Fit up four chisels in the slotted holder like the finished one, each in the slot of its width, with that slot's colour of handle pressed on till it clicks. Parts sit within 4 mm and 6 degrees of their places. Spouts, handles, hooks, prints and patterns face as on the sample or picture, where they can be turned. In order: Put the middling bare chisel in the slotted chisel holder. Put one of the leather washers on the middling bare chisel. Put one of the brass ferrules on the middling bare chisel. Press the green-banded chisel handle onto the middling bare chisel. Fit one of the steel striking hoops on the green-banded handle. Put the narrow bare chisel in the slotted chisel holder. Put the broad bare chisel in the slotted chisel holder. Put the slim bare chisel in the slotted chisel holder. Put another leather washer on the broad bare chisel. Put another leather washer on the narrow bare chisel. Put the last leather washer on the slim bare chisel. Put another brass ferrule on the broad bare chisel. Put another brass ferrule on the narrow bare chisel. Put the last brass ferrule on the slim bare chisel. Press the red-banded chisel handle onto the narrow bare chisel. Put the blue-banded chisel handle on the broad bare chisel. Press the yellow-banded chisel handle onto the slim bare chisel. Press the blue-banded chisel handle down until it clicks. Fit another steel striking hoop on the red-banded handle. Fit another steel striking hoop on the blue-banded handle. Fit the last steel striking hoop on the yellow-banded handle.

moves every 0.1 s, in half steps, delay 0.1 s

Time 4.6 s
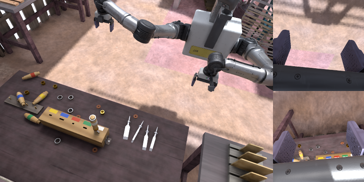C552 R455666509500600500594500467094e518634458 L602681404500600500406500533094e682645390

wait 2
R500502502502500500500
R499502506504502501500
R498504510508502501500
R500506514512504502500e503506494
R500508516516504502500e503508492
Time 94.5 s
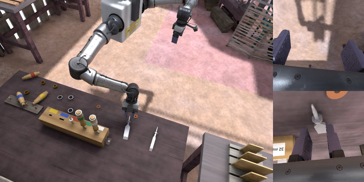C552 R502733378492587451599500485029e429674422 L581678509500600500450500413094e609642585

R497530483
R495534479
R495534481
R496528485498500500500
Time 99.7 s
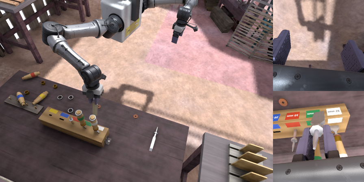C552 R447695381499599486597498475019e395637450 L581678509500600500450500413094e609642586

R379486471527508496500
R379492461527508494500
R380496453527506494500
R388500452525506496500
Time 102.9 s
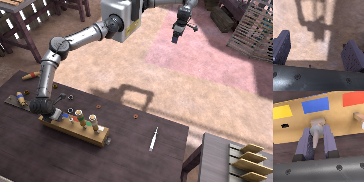C552 R403716366507598521594500467027e404653437 L581678509500600500450500413094e609642585

hold
hold
hold
R498492490
R494482477500500500495
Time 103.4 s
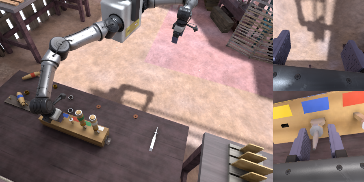C552 R403716366507598521594500467034e404654436 L581678509500600500450500413094e609642585

R492466458
R494452450498500502500
R513446468496500501500
R535444495493500503500
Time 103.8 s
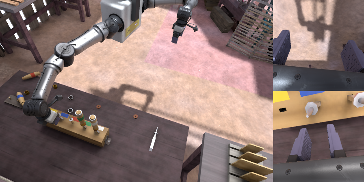C552 R403707358507598519594500467029e412658430 L581678509500600500450500413094e609642586

R553446522491500505500
R563450540489500504500
R575454552488500502500
R586454558488500502500
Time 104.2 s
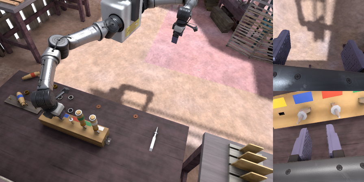C552 R415697364503599512594501467029e401648440 L581678509500600500450500413094e609642585

R594454559487500504500
R598456558487500504500
R599460552485500504500
R600466548485500504500
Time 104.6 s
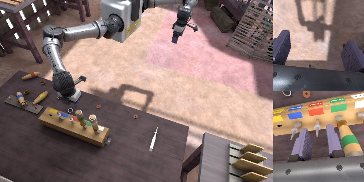C552 R435688376500600502594501467029e396641447 L581678509500600500450500413094e609642585

R599474542487500504500
R600484536488500502500
R603492528486500502500
R602500520485500504500e530520462
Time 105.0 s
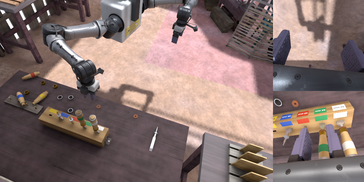C552 R455684383497600492594500467029e399640445 L581678509500600500450500413094e609642585

R603508514487500504500
R604518506487500504500
R603528500487500504500
R604536494485500504500
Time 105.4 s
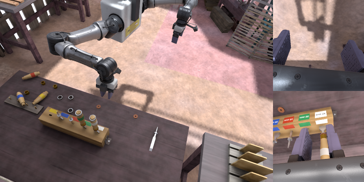C552 R476687385493598482594500467029e408647434 L581678509500600500450500413094e609642585

R605544486485500504500
R607552478485500506500
R608560472485500506500
R608568468485498506500
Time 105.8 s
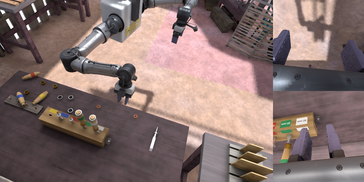C552 R497697381490595472594500466029e427667422 L581678509500600500450500413094e609642585

R609574462485498504500e612594473
R610580456485500504500e616578482
R611584452485500506500
R611590449485500506500
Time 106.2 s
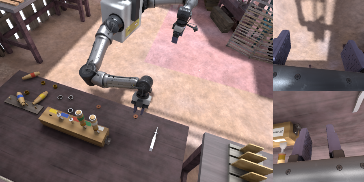C552 R520713372487592463594500466029e451685418 L581678509500600500450500413094e609642585

R605588450485498506500
R595582452485498504500
R577566459487498504500
R551546470
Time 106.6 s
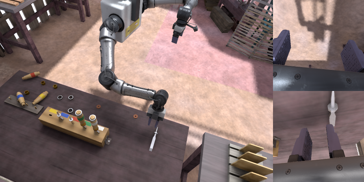C552 R540729363484588455594500467029e474695420 L581678509500600500450500413094e609642585

R529524482494500501500
R510510489
R501502496
hold
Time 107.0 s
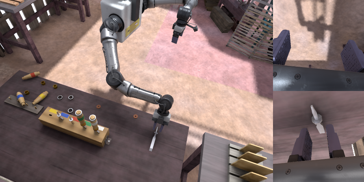C552 R544733361483587453594500466029e480696421 L581678509500600500450500413094e609642585

hold
hold
R497510493
R494520487
R493530483
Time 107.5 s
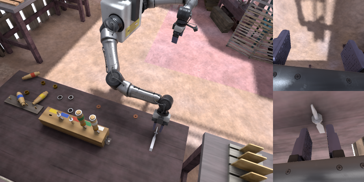C552 R543734360483586453594500467029e480696422 L581678509500600500450500413094e609642585

R493534481500498500500
R495534483
R494528487
R497516493
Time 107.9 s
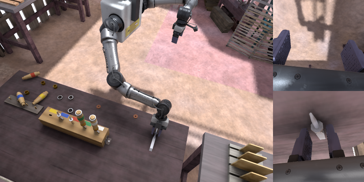C552 R542740356483587453595500467029e481698423 L581678509500600500450500413094e609642585

hold
hold
R500500498500500500497
hold
hold
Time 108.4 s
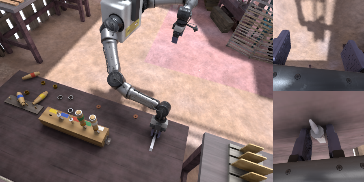C552 R542742356484587453595500467029e481698423 L581678509500600500450500413094e609642585

R500500500500500500496
hold
R500500500500500500497
hold
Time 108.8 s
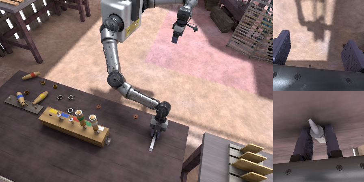C552 R542742356484587453595500467022e481698423 L581678509500600500450500413094e609642585

R500500500500500500497
hold
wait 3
R500492498494500501500
R499484496485500504500
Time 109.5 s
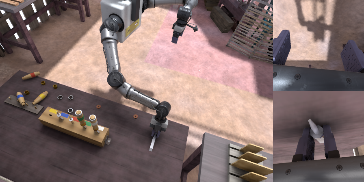C552 R542742356483586453595500467020e481698423 L581678509500600500450500413094e609642585

R497472493474500508500e489490494
R497464491466500513500
R497458491461500514500
R497460491464500513500
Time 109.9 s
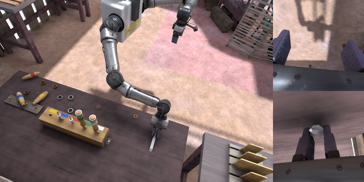C552 R541736354478574437595500467020e479697422 L581678509500600500450500413094e609642585

R499468494470500510500
R499476496479500507500
R500488498489500504500
hold
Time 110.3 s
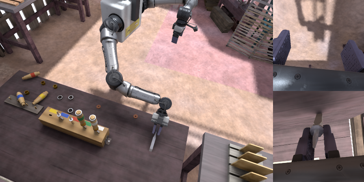C552 R541730353474560424595500467020e478696421 L581678509500600500450500413094e609642585

hold
hold
R499494496506500499490
R497490491513500496490
R495480483524500490490
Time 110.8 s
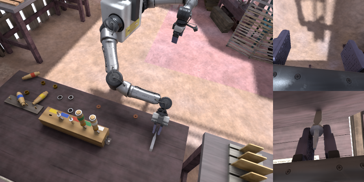C552 R541729353474561425595500467020e478695421 L581678509500600500450500413094e609642586

R492476476534500487500
R490472474538500488500
R491470478536500487500
R494466487526500490500
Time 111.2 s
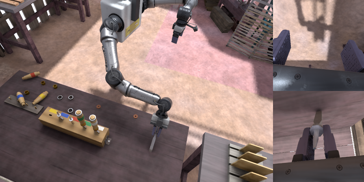C552 R539724348480579442595500467019e480690420 L581678509500600500450500413094e609642586

R492462497515500494500
R478462511509500497500
R457466528509500497500e437486486
R430468544510502498500
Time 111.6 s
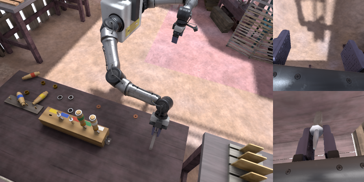C552 R536717349484586451595500468019e475687418 L581678509500600500450500413094e609642586

R410470557515500496500
R397470565517500495500
R393468566519500495500
R389468564519502495500
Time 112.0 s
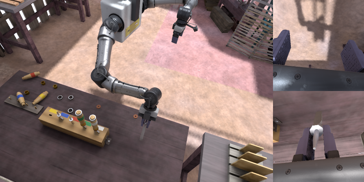C552 R518711360487591460595500468019e450683417 L581678509500600500450500413094e609642586

R389468560519502495500
R386470557519500495500
R386472553519500495500
R383474547519500493500e391372552
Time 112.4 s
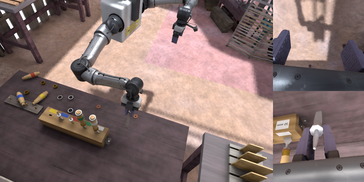C552 R496704372490595472595500468019e424665423 L581678509500600500450500413094e609642586

R382474540519502493500
R382476532517502493500
R380478528517500495500
R378480519517500495500
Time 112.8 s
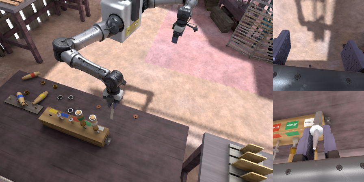C552 R472700380495599484595499467019e407643437 L581678509500600500450500413094e609642586

R377482513517500495500
R376484505517502495500e453472557
R374486501517502497500
R373488494515500496500
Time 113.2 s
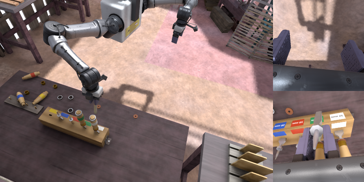C552 R447696382499600496594499467019e397635449 L581678509500600500450500413094e609642586

R370488488515500496500
R369490482515500494500
R370492480515500494500
R368494475515500496500
